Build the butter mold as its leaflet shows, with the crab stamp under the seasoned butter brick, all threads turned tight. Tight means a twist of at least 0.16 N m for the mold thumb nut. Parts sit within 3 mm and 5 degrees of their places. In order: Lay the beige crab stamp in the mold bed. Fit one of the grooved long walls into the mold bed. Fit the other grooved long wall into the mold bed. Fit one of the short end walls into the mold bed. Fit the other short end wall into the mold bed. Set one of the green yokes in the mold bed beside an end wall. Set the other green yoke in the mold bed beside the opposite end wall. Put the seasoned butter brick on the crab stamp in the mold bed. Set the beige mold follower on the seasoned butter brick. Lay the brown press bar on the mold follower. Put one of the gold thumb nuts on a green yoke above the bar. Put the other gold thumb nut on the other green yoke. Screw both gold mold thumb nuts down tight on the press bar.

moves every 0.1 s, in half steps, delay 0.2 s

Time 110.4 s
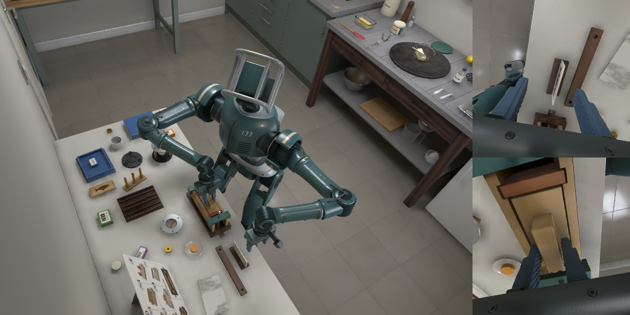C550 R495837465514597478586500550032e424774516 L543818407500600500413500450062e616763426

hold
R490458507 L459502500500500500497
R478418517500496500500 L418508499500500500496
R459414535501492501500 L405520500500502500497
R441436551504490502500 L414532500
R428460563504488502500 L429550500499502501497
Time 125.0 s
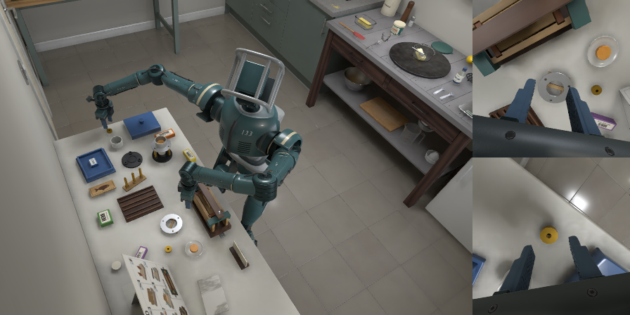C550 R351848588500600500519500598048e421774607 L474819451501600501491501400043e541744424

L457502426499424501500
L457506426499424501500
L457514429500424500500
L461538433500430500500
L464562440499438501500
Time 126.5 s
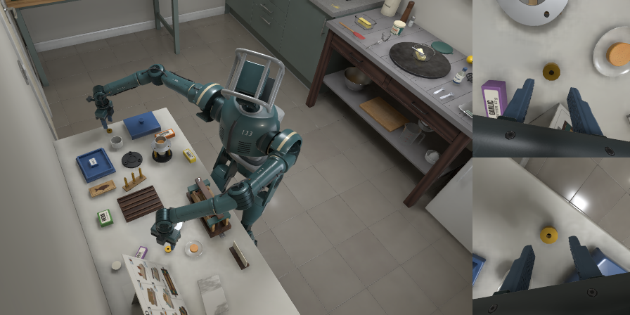C550 R351848588500600500519500598048e421774607 L453848418500600500591500458046e523768430

L501530513e491508505
L499542511
L500550503500502500494
L501548499
L501540499500500500500
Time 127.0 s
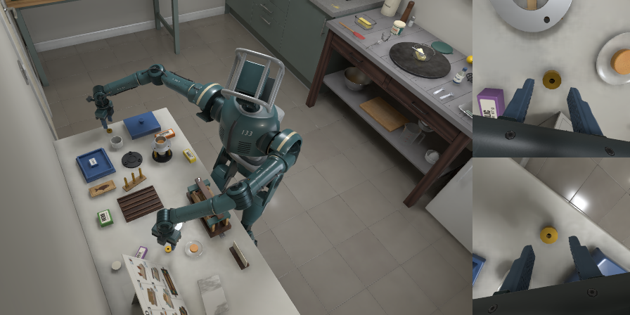C550 R351848588500600500519500598048e421774607 L453853420500600500591500458046e522770431

L500522500
L500508500
hold
L500500500500500500476
hold
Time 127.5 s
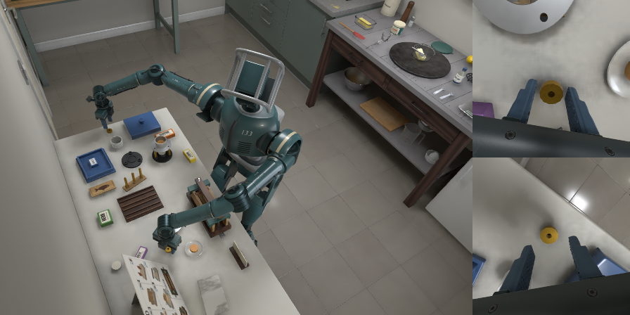C550 R351848588500600500519500598048e421774607 L453862420500600500591500458040e521775432

hold
hold
hold
hold
L500452500
L500404500
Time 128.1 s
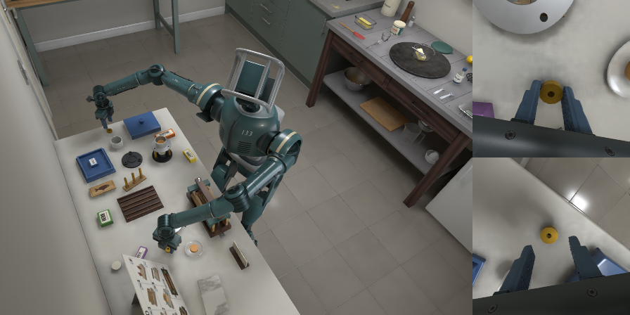C550 R351848588500600500519500598048e421774607 L453862420500600500591500458029e521775432

L500382500
L500384503
L501388501
L506386503500496500500
L519390509500488500500
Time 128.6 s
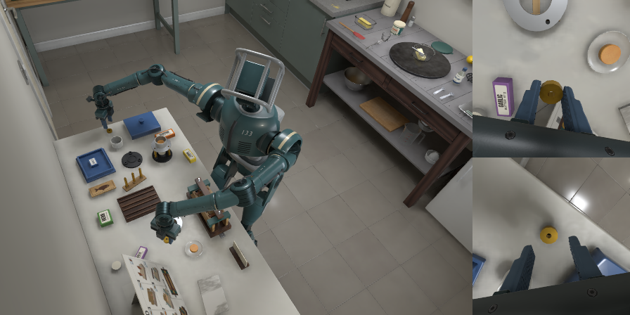C550 R351848588500600500519500598048e421774607 L453836420500600500591500458029e525762429

L533400518501480499500
L548426526501472499500e551434494
L559456532500466500500e558440493
L566480534500460500500e561452490
L566494534503460500500e557462491
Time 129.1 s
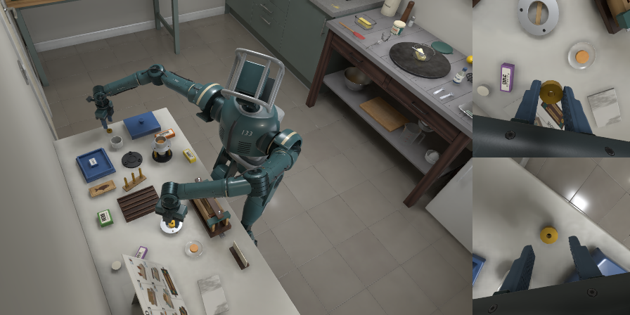C550 R351848588500600500519500598048e421774607 L462812424500600499597500474029e534744428

L565500535503462500500e554466494
L565500535501462499500
L565500535500462497500
L564500534501462499500
L565500533500462500500
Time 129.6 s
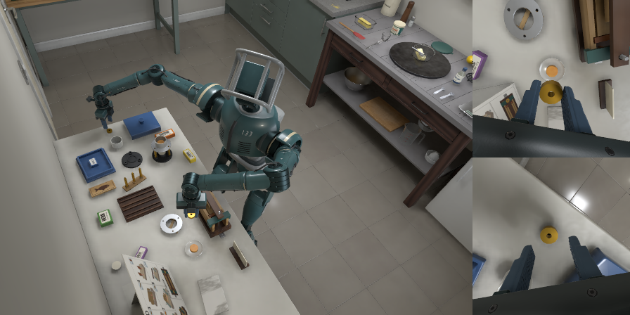C550 R351848588500600500519500598048e421774608 L480810433500600499599500510029e550733426

L566500534500460500500
L564502534501460499500
L564504534501462499500
L562514533501464499500
L555522531501468499500
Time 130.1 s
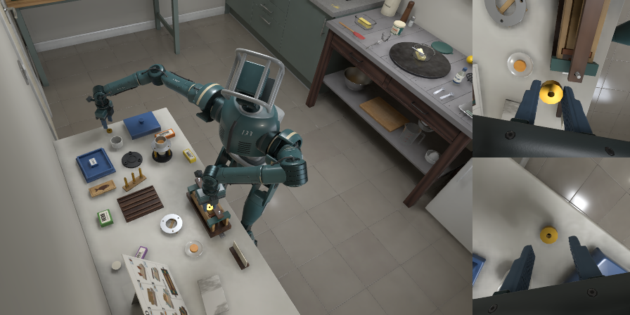C550 R351848588500600500519500598048e421774607 L498811443501600499589499545029e563726428

L533518518501480499500
hold
L500500500
L500500500500500500500
hold
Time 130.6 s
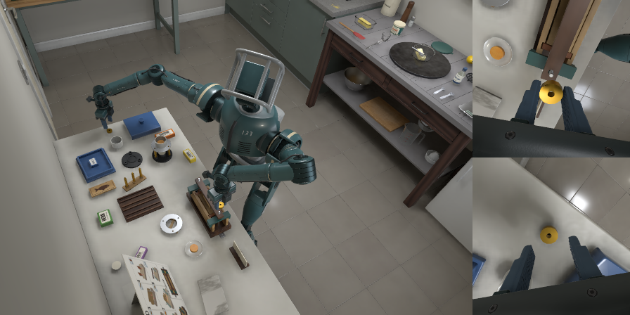C550 R351848588500600500519500598048e421774607 L507814448502600500579499562029e570723429

L499502499
L497522500
L499542501e475506496
L499546501
L499536501500498500500
L500528500
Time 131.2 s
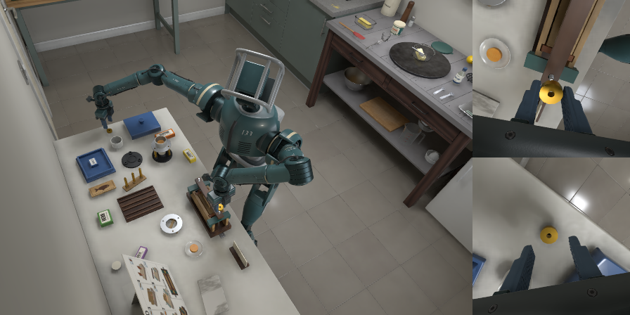C550 R351848588500600500519500598048e421774608 L507820448502600500579498562029e567724428

L500520500
L500518500
L500516500
L500510500
hold
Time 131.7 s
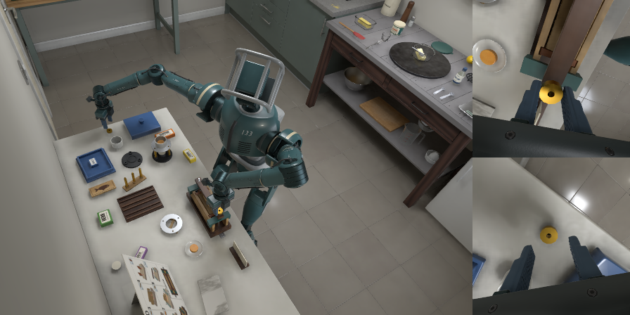C550 R351848588500600500519500598048e421774607 L507827448502600500578498562029e563726427

hold
R499530496500500500497
R497558494
R497562497500498500494
R499548499
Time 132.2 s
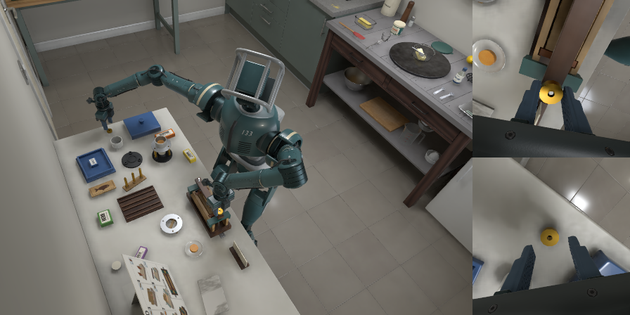C550 R351852588500600500519500598045e421774607 L507827448502600500578498562029e562727427

R500526500
R500508500
hold
R500500500500500500476
hold
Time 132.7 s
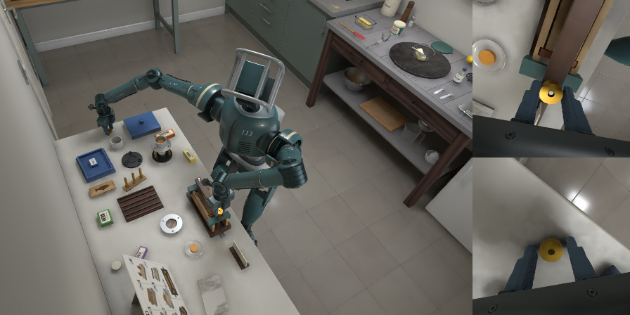C550 R351860587500600500518500598040e419777603 L507827448502600500578498562029e562727427

hold
hold
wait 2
R499454499
R499408499
R500386500
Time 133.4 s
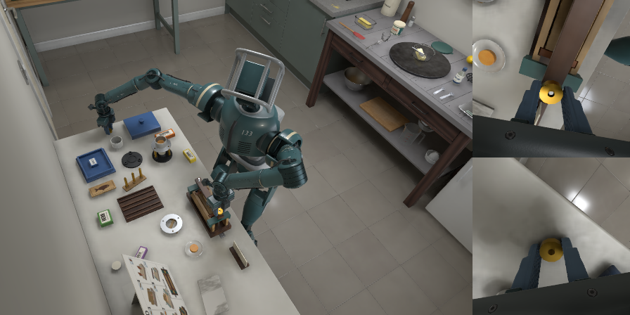C550 R351860587500600500518500598029e419777603 L507827448502600500578498562029e562727427

R499388499
R500388497
R505390493501498499500
R516394485501492499500
R531404474500482500500
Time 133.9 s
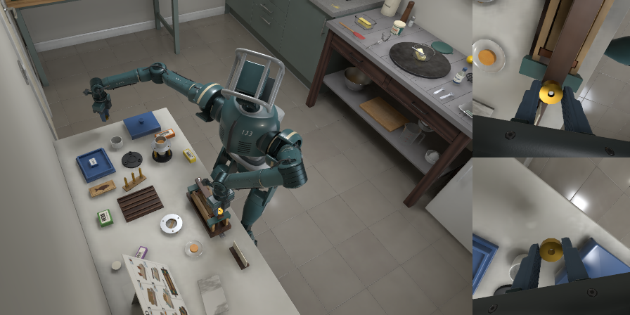C550 R351832587500600499518501598029e423772609 L507827448502600500578498562029e562727427

R548426461500472500500
R562450452499466499500
R568476446499462499500
R568494446499462499500e516504521
R569502445500462497500e512506516
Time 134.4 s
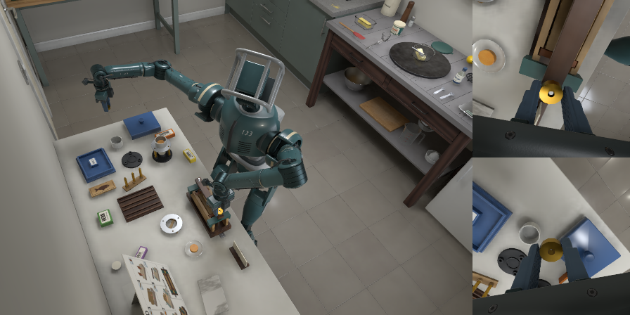C550 R361810580499600500499500600029e426770614 L507827448502600500578498562029e562727427

R569502445500462497500e509502513
R569502445499460499500e507500510
R568502446499462499500e505502506
R570502447499462499500
R570500447500462497500
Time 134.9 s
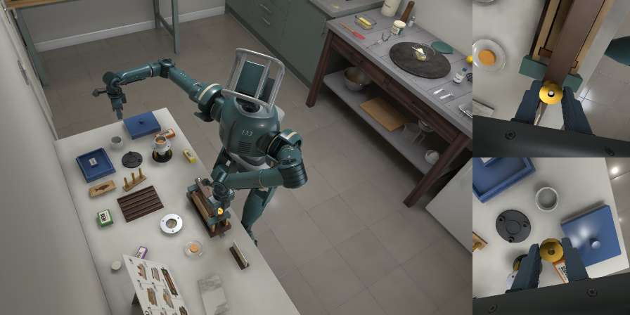C550 R380809565499600500464499593029e430771618 L507827448502600500578498562029e562727427

R569500445500462497500
R568500446499462499500
R568500446499462499500
R569500448499462499500
R568500446499462499500
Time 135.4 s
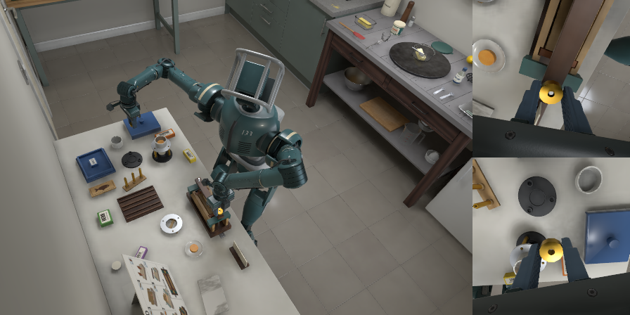C550 R398809551499600500434499575029e430771617 L507827448502600500578498562029e562727427

R569500448499462499500
R569500448500462500500
R568500446500462500500
R568500446500462497500
R566500448500462497500
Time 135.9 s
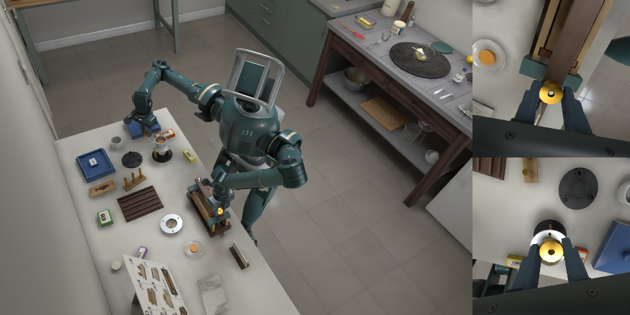C550 R417809537499600500412500547029e424770610 L507827448502600500578498562029e562727427

R569500448499462499500e466492436
R569500448500462500500e466486431
R569500448500462500500
R568500446500462500500
R568498446499462499500
